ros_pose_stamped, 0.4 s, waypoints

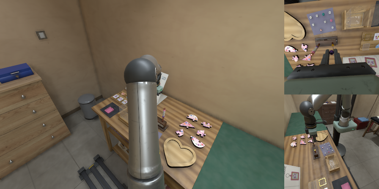R 360 -456 227, 0 1 -100, 100 -2 0, 15. Base. Camera -10 84 758, 52 -61 -60, -76 -65 0
pose: {position: {x: 0.3596, y: -0.4564, z: 0.2273}, orientation: {x: -0.713, y: -0.701, z: -0.001, w: 0.004}}
gripper: {position: 0.0151}
base: {forward: 0.0000, left: 0.0000, turn_left: 0.000}

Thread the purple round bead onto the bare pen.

pose: {position: {x: 0.3640, y: -0.4782, z: 0.2182}, orientation: {x: -0.713, y: -0.701, z: -0.001, w: 0.001}}
gripper: {position: 0.0131}
